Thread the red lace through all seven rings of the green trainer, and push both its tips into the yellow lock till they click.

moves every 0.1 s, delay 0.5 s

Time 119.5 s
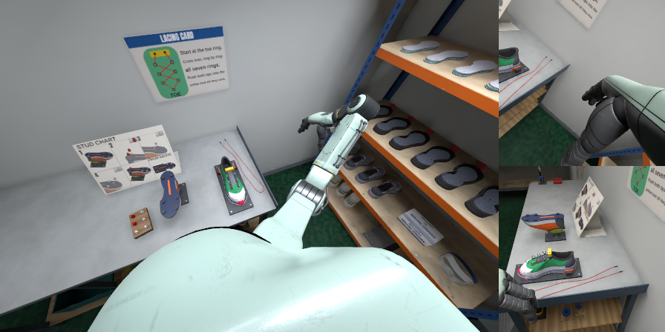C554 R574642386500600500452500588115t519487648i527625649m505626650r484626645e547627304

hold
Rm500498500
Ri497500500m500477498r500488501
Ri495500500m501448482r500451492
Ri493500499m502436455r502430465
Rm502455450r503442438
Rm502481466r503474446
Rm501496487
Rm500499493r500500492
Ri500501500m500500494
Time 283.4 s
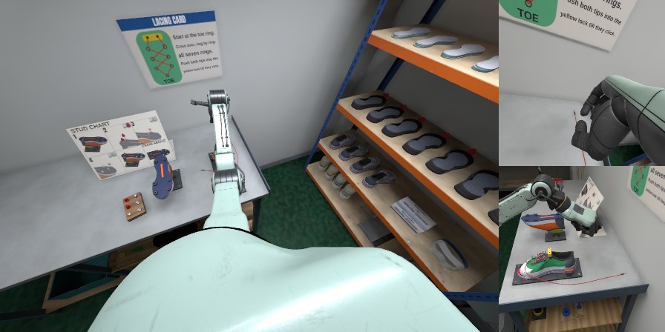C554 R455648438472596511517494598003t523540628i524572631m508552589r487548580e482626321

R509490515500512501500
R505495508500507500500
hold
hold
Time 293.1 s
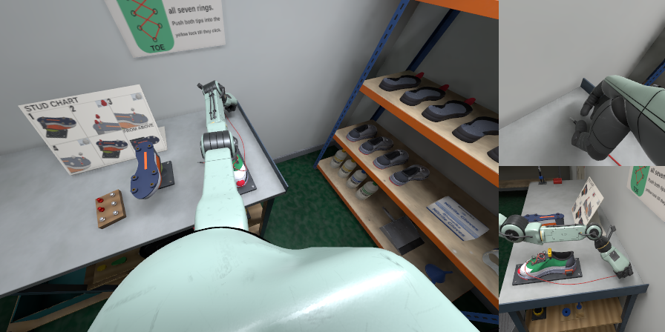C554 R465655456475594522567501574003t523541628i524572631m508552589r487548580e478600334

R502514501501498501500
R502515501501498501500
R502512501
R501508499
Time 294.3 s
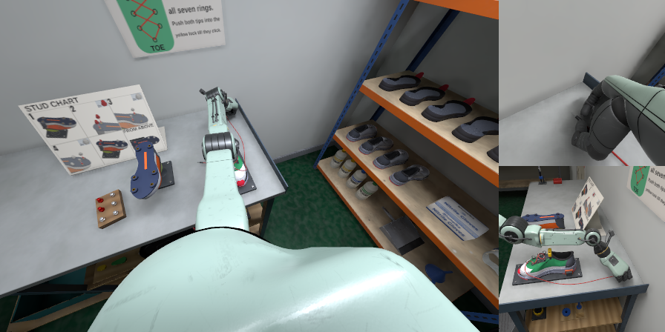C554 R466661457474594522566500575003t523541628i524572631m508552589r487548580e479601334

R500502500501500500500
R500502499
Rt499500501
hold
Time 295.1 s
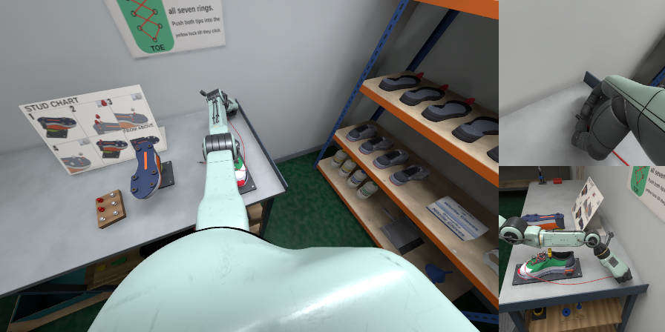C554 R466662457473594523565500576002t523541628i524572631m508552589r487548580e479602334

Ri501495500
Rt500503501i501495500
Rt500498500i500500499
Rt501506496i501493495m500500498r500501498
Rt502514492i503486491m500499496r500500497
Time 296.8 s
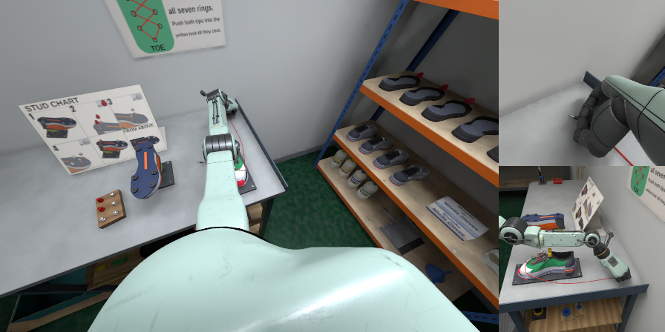C554 R466662457473594523565500576000t523546628i525564631m508552580r487549571e479603334

R500472500t501510495i502490494r499502499e500481500
R500475500m500501500e500481500
R500480500e500479500
R500481500e500479500
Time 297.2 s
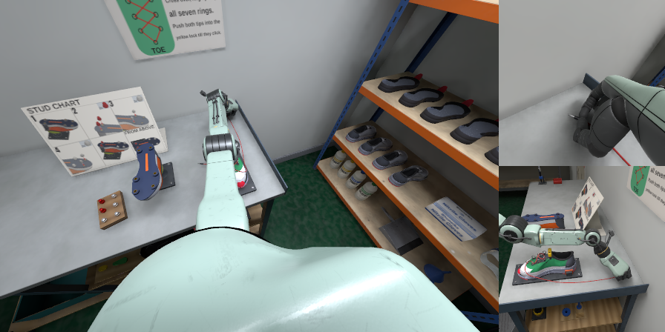C554 R466663457473594523565500576000t522546629i525564631m508553576r487550568e479601333

R500479500e500480500
R500480500e500480500
R500482499e500480500
R500479499e500479500
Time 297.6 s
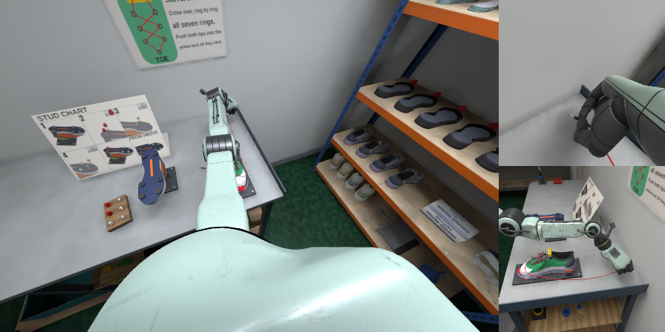C554 R466661457473594523565500576000t522546629i525564631m508554575r486552567e479602333

R500478500e500478500
R500479500e500478501
R500479500e500479500
R500479500e500479500
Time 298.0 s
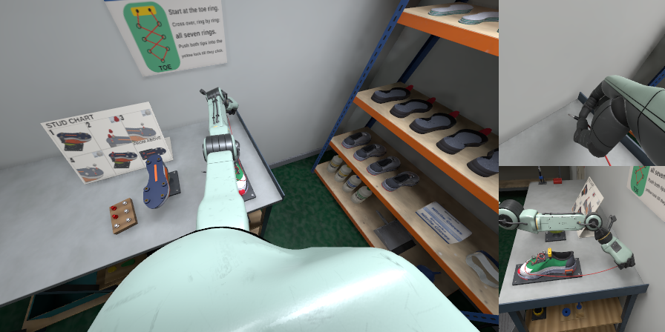C554 R466661457473594523565500576000t522546629i525564631m508554575r486552567e479602333

R500479500e500479500
R500480500e500479500
R500480500e500480500
R500482500e500480500
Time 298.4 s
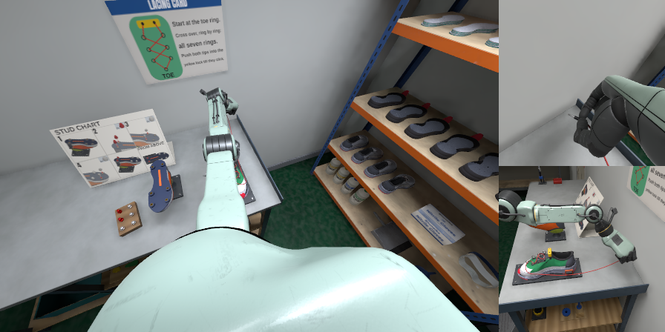C554 R466661457473594523565500576000t522546629i525564631m508554575r486552567e479602333

R500488499e500479501
R500494499
hold
hold
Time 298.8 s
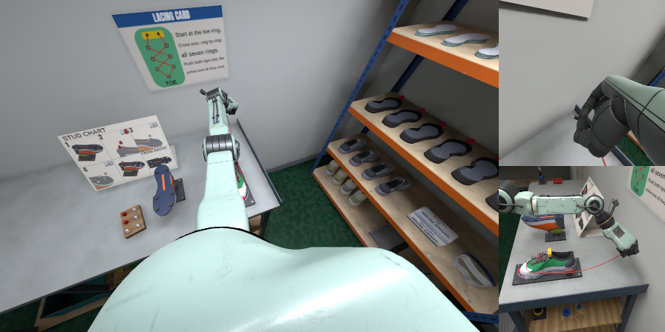C554 R466661457473594523565500576000t522546629i525564631m508554575r486552567e479602334

hold
hold
hold
hold
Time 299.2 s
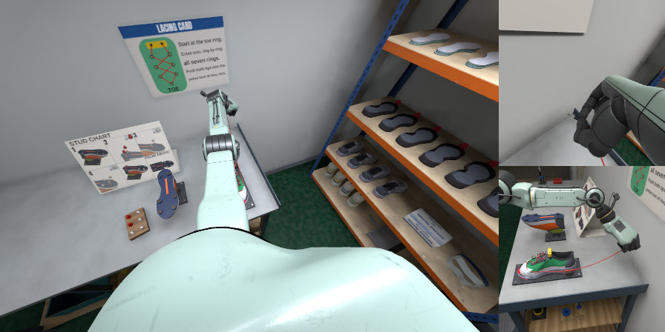C554 R466663457473594523565500576000t522546629i525564631m508554575r486552567e479603334

hold
hold
hold
hold
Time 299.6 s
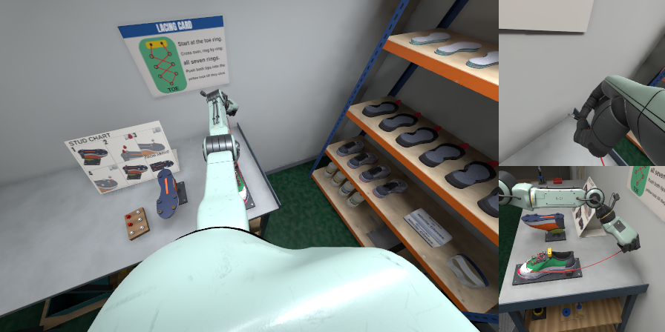C554 R466663457473594523565500576000t522546629i525564631m508554575r486552567e479603333

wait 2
B493500500
B479500500
B466500500
R502494496 B458500500
B457500500
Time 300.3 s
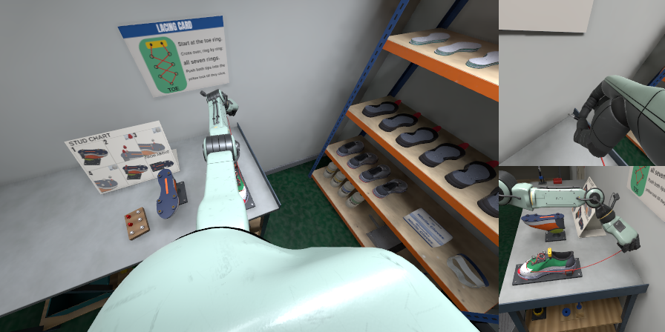C554 R466663457473594523565500576000t522546629i525564631m508554575r486552567e479603333

B463500501
Rt502511494r500499501 B474500501
hold
hold
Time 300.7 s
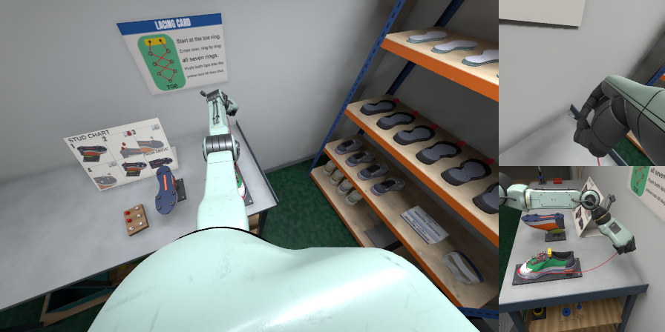C554 R466663456474594523565500576000t522546629i525564631m508554575r486552567e481602331

R499502502
hold
hold
hold
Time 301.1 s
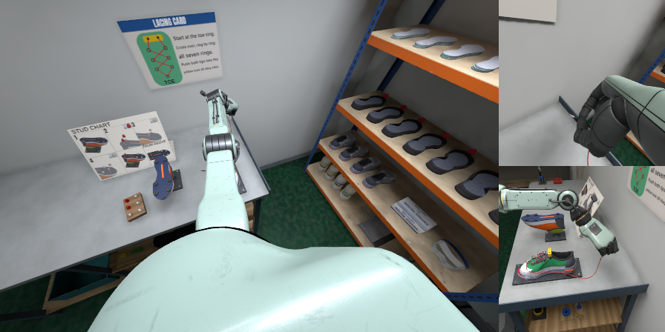C554 R466662457473593523565500576000t522546629i525564631m508554575r486552567e478602335

hold
hold
hold
hold
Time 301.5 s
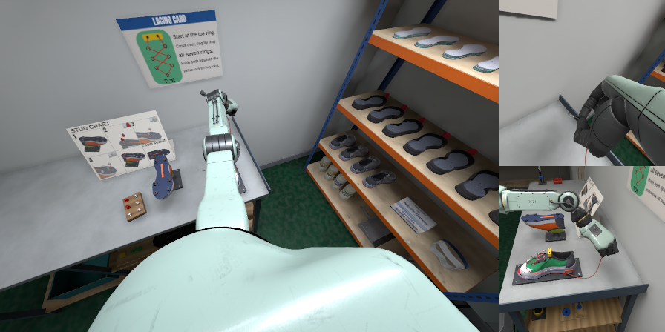C554 R466663457473594523565500576000t522546629i525564631m508554575r486552568e479602333

hold
hold
hold
hold
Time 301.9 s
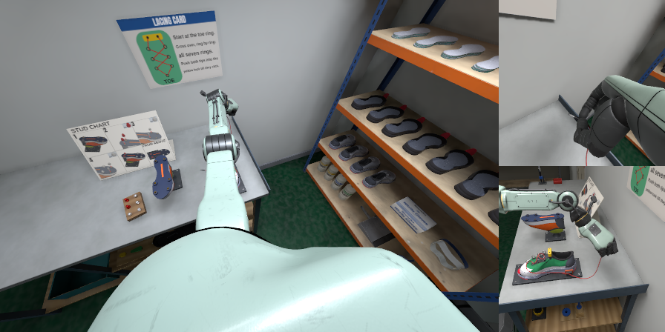C554 R466663457473594523565500576000t522546629i525564631m508554575r486552568e479602333

hold
R502500495501499500500
R505501489501498499500
R506502486501497499500t503512493
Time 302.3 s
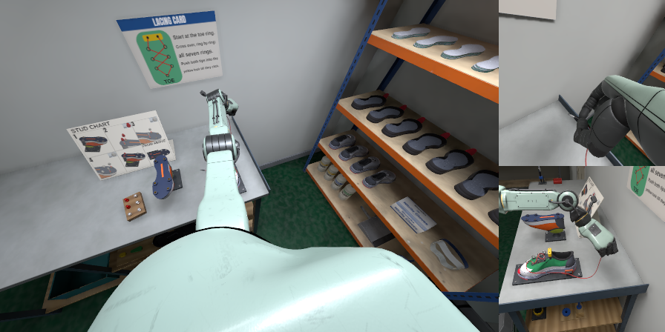C554 R466663457473594523565500576000t522546629i525564631m508554575r486552568e479602334

R506501485501497499500t503514491i503487492m500500501
R507503481501496499500t503516490i503486491
R509503478501495499500t504518488i504484489
R510503476502495499500t504520487i504482488
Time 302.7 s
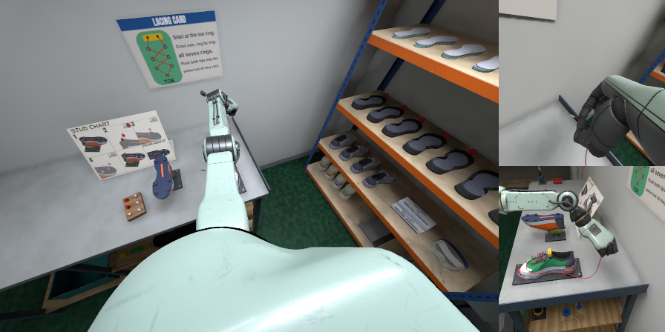C554 R467663455474594523564499577000t522546629i525564631m508554575r486552568e480610330

R510503474502494499500t504522486i505479485
R511504470502493498500
R513504466502493498500
R515504464502492498500
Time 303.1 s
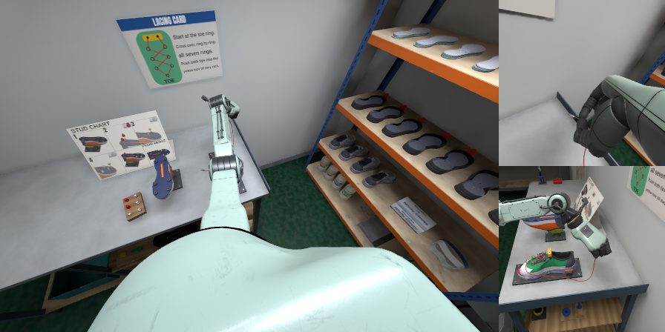C554 R470664448474594524560496580000t522546629i525564631m508554576r486552568e483625322

R517505459503490498500
R519506454504489497500
R520506449504487496500
R521506446504486496500
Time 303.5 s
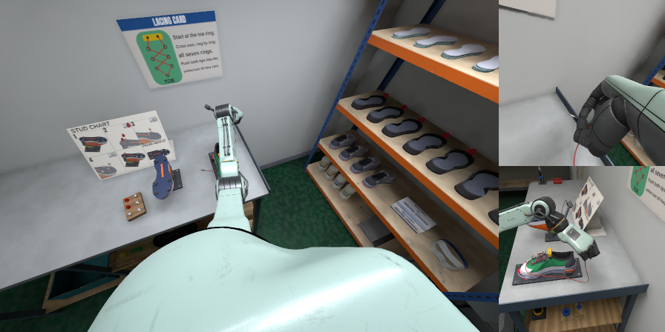C554 R474665436474593525552492585000t522546629i525564631m508554576r486552568e487641309

R522506445505485496500
R522506444505484496500
R522507444505483496500
R521507444505483496500
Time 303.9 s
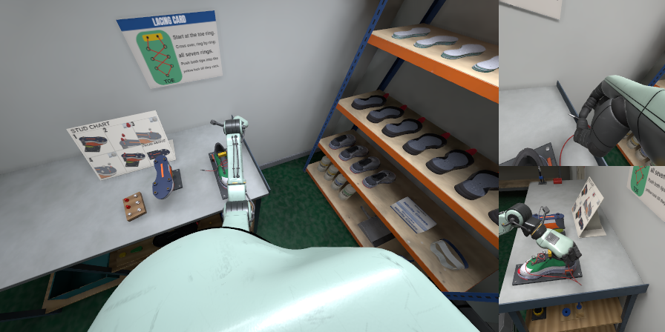C554 R482667417475593527538484591000t522546629i525564631m508554576r486552568e493655290

R510508445505483496500
R493509447506482495500
R476510456506483495500
R463510469504485496500
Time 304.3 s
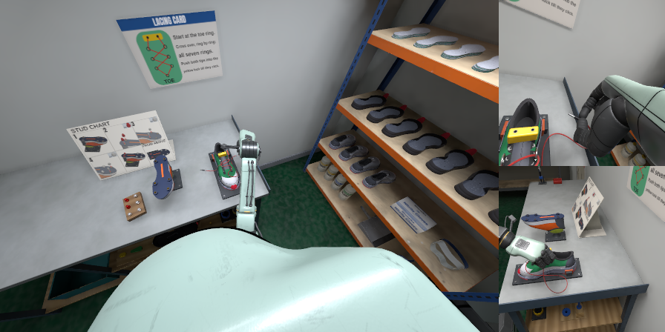C554 R491669392475593529515474595000t522546629i525564631m508554576r486552568e499665267

R464509481503489497500
R473507489502492499500
R485503494
R494501497500498500500t503520488i504481487
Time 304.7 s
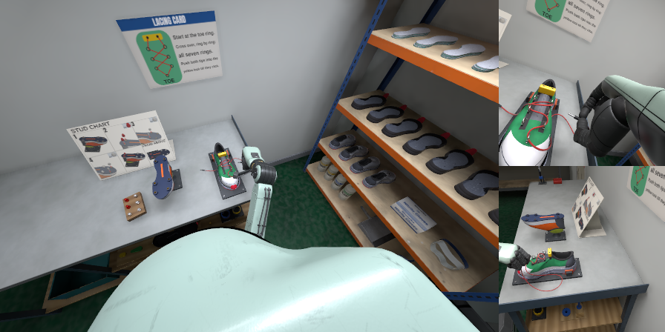C554 R492672368475592531488465593000t522546629i525564631m508554576r486552568e496669246

Rt503518489i504483488m500500499r500500499
Rt502514492i503486491m500500498r500501498
Rt502511494i502489494
R500501505499502499500m499500500r501500500
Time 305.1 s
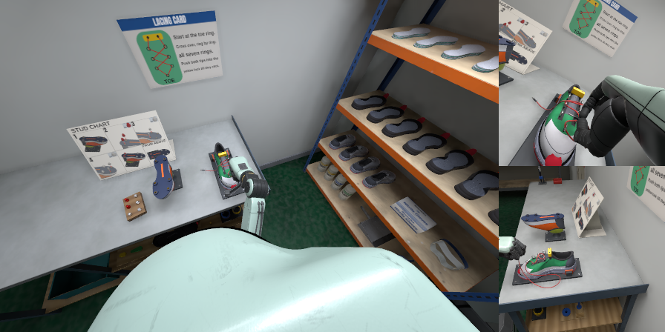C554 R479676361474591532473462588000t522546629i525564631m508554576r486552568e495669239

R500501512497505496500m500500501
R499503518496507493500
R499505523495509490500t502512494i503488493r500500501
R498510521495508491500t502512493
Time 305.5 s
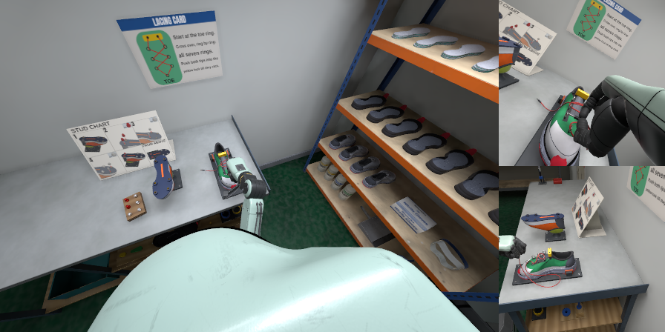C554 R478676360474591532472462588000t522546629i525564631m508554574r486552566e495669239

R497513514496506493500t502515492i503486491
R496515506498504496500t503517491i504485490
R496512502500502498500t503519489i504483488
R497508500t503518490i504483489
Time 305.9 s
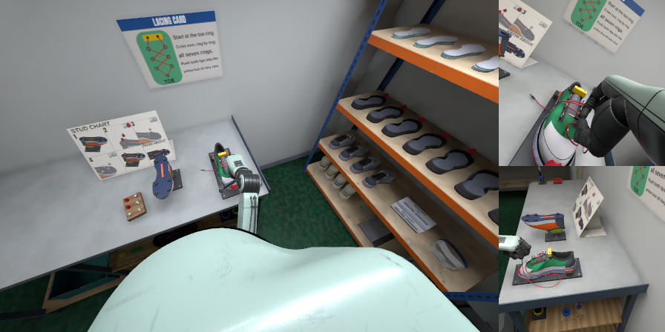C554 R479678367486595528478470593000t522546629i525564631m508554575r487552567e495669247

Rt502514492i503487492m500500499r500500499
Rt502511494i503489494
Rm499500500
Ri500489493m500500501
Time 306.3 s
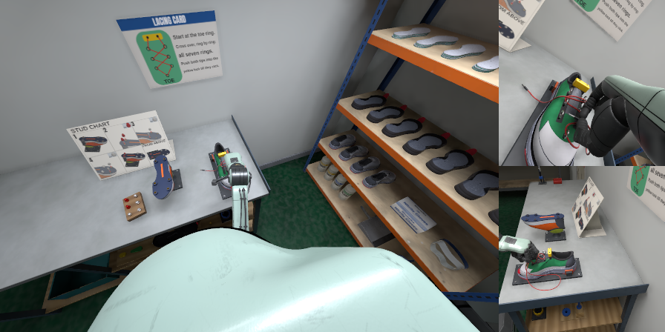C554 R478683371494597525483475595000t522546629i525564632m508554575r487552567e495669250

hold
hold
hold
hold
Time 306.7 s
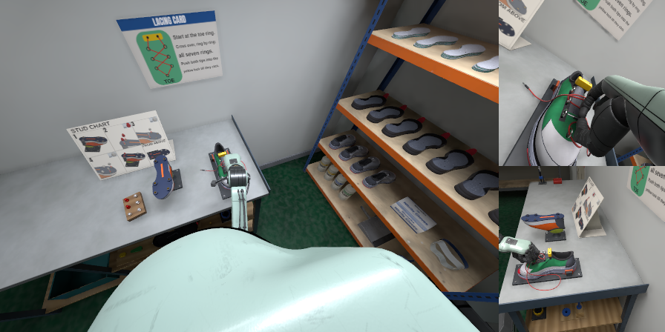C554 R477684371494597525482474595000t522546630i533563632m508554574r487552566e495669249

hold
R499500500500500499500
R497501500499498497500
R495501500498497496500
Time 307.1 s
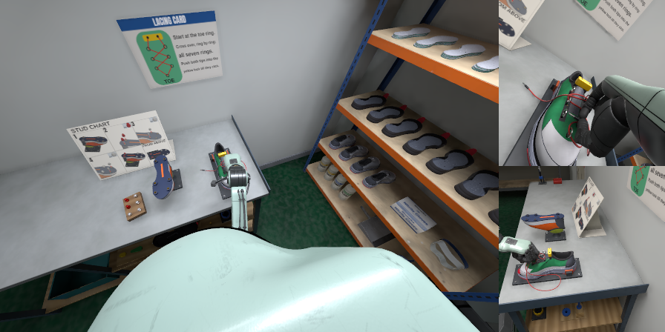C554 R477684371494597525482474595000t520546630i525563632m508554575r487552566e495669249

R495501500
R495501500
R495501500
R495501500
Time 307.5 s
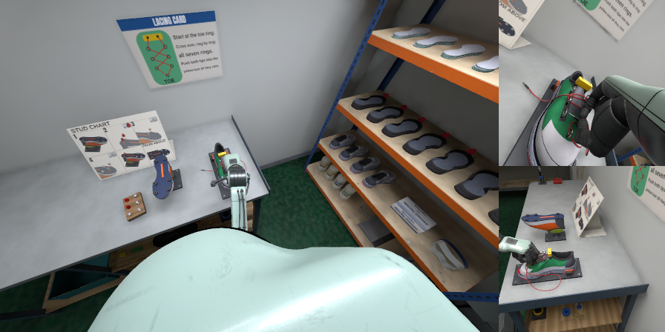C554 R477685371496597524481475595000t520546630i525563632m508554575r487552566e494669250

R496501500
R496501500
R497501499
R497501499
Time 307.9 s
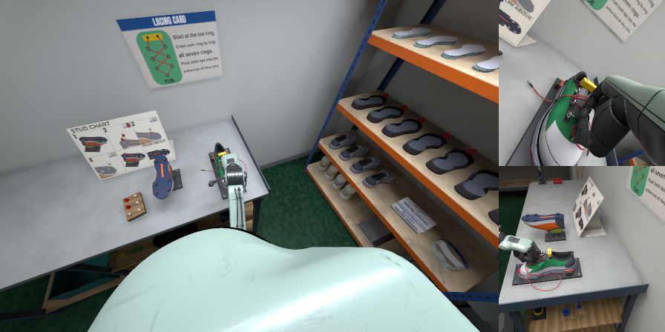C554 R475685371498597523479477595000t520546630i525563632m508554575r487552566e494669251

R497501500
R497501500
hold
R497501500t504514492i503488492r500500501
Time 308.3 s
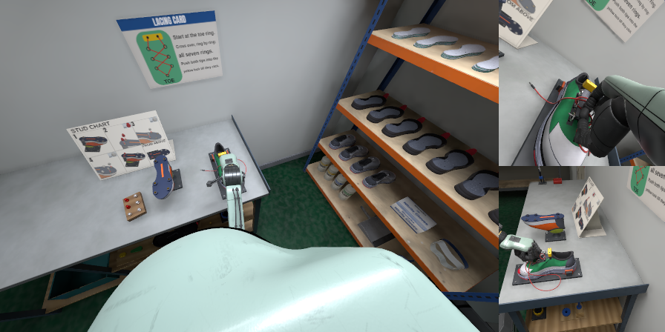C554 R473686371498597523479477595000t520546630i525563632m508554575r487552566e494669251

Rt504516491i503486491
Rt505518489i504484489
Rt505520488i504482488
Rt506522486i505480486
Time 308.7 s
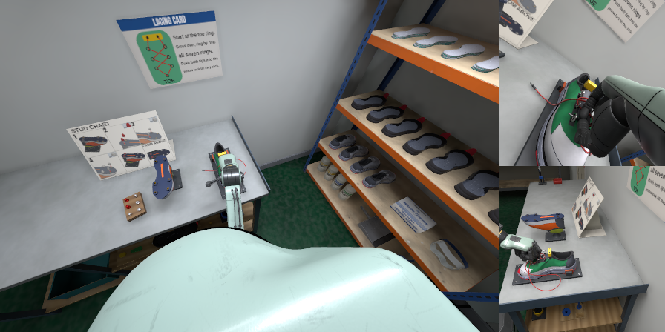C554 R472686371498597523479477595000t520546630i525563632m508554575r487552566e493669251

Rt506523485i505479485
R500500500
R502499500
R503499501t505521487i504481487
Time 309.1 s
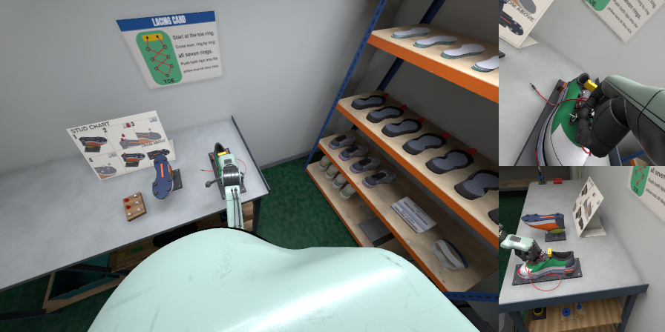C554 R472686371498597523479477595000t520546630i525563632m508554575r487552567e493669251

R502498502t505517490i504484490m500500499r500500499
R500499501t504513493i502488493r500501498
R498500500t504512493i502489493r500500499
R497501500
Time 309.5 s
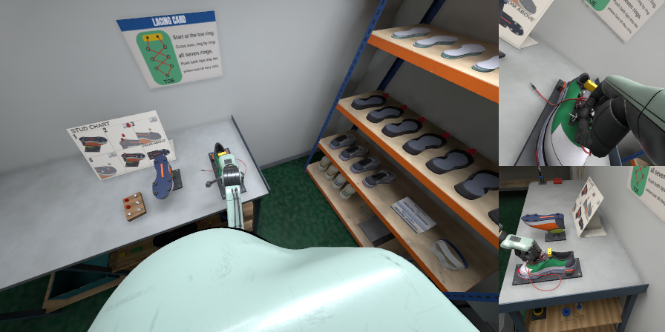C554 R472686371498597523479477595000t520546630i525563632m508554575r487552567e494669251

R496501500m500500501r500500501
R493503496t504514492r500500501
R492504496t504517491i495489493
R492505496t505518489i496488491
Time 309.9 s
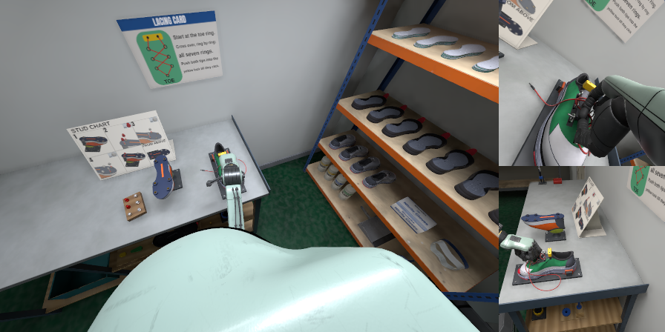C554 R473685372498597523479477595000t521546630i530562632m508554574r487552566e494668251

R494505497499498498500t507520488i498485489
R498502499t508521487i501480486
Rt509522486i504479485
Rt509520487i504481486
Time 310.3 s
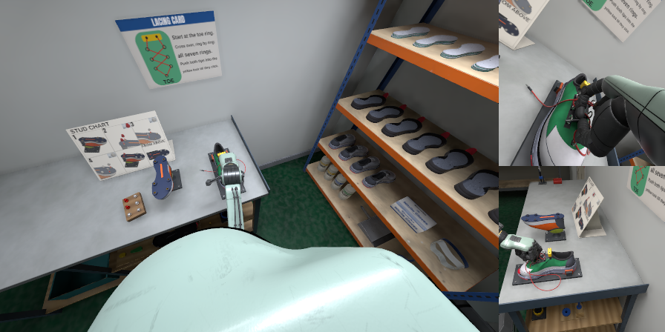C554 R472684372497597524480476595000t519548629i531561631m508554575r487552567e493668252

hold
R502500500t508516490i503485489m500499502r500499502
Rt507504496i501497496m500498508r500498506
Rt505494499i499508499m500499508r500497510
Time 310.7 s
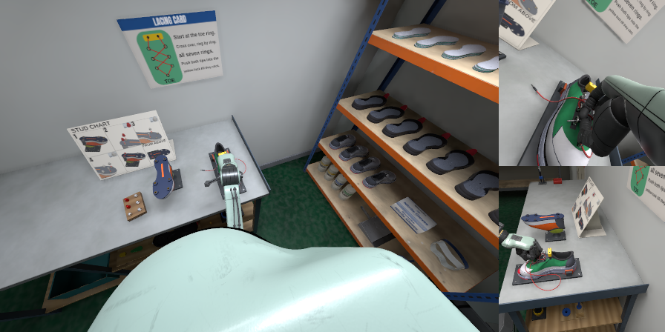C554 R471685372498597523479477595000t516548629i526562631m508554575r487552567e494668251

Rt504492500i498510500m500498510r500499508
Rt505492501i498511502m499500507r500499506
R499500500t502496501i499504501m500500503r500499504
Rt501499500m500501502r500499502
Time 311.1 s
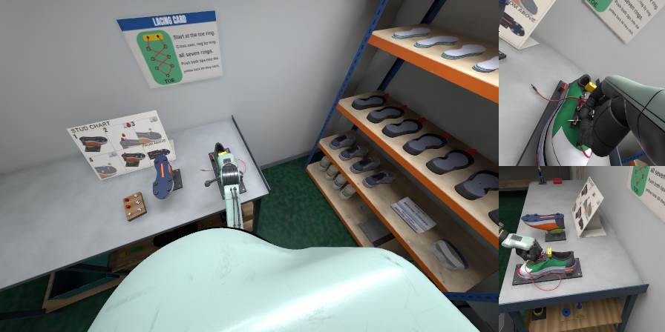C554 R471685372498597523478477595000t516548629i526563631m508553578r487551569e494668252

Ri500499500
Rt500501500
R501500500
hold
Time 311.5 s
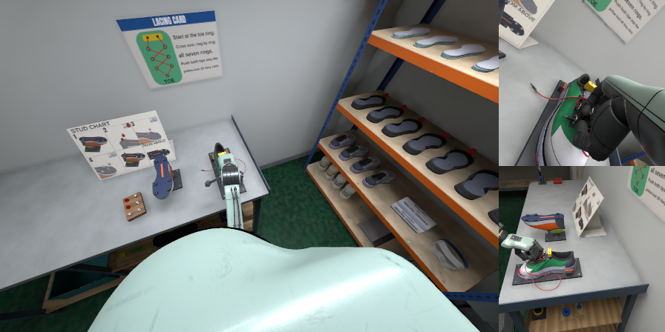C554 R471686372498597523478477595004t523540629i524573631m508552588r487549579e494668252

hold
R500493499501500500500
R500485497503499499500
R500487496508498498500
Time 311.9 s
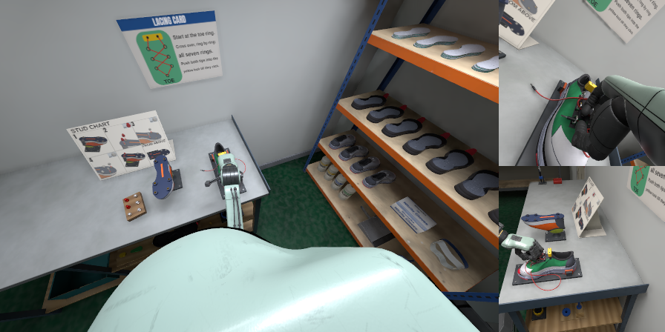C554 R471686372498597523478477595003t522540629i524573631m508552589r487548580e493668252

R500495497513497497500
R500499499515496496500
R500501499516496496500
R500501499516496496500
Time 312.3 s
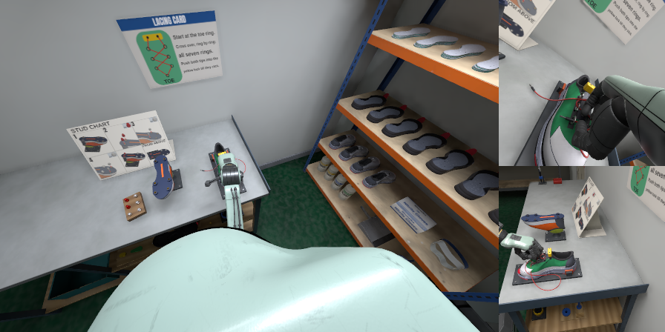C554 R472682371498597525478475594003t523541629i524573631m508552589r487548580e494668251

R500501499515496497500
R500501500512496498500
R501501500508498498500
R500501500504499499500
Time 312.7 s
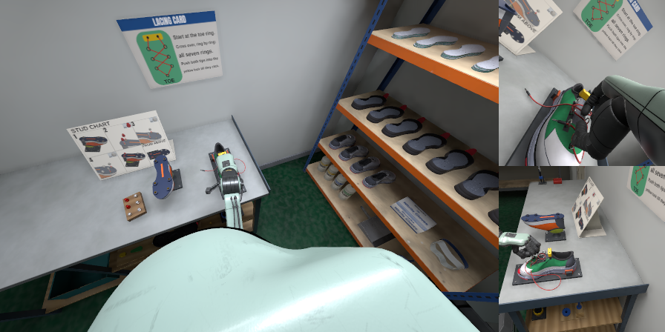C554 R472681371502589545471457586003t523541629i524573631m508552589r487548580e495669240

hold
R500500500
hold
hold
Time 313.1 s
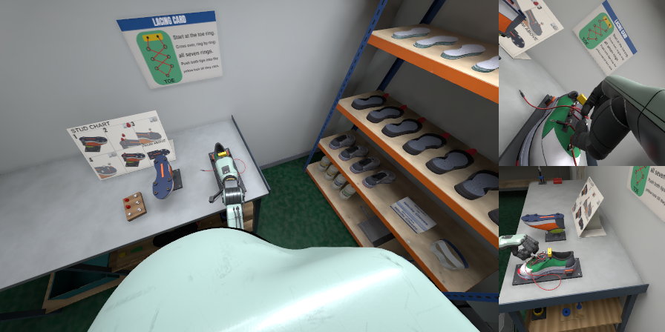C554 R472680372503580560465444575003t523541629i524573631m508552589r487548580e496669233

hold
hold
hold
hold
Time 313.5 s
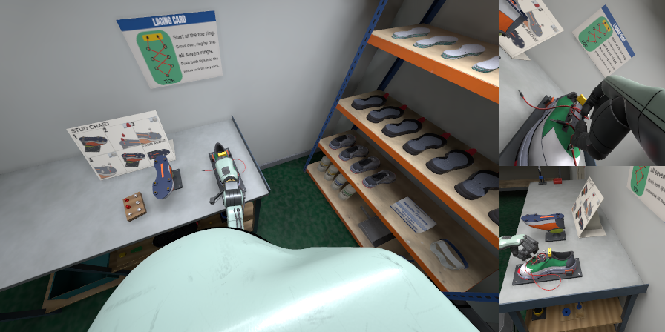C554 R472681372502579561464444574003t523541629i524573631m508552589r487548580e496669232

hold
hold
hold
hold
